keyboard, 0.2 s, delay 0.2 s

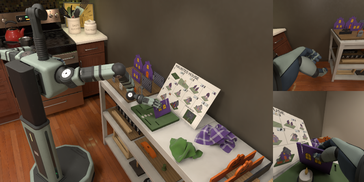R 178 850 1157, 82 55 16, 45 -46 -76, 1, tips 13 36 104, 18 50 106, 4 49 104, -10 55 102. L -634 864 1715, 57 72 -40, -57 0 -82, 33, tips 13 -16 104, 18 -62 105, 3 -63 105, -10 -63 102. Base. Camera 943, 2 54 84, 100 -3 0

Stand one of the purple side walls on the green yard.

R> d2 s4 i3 j2 x1
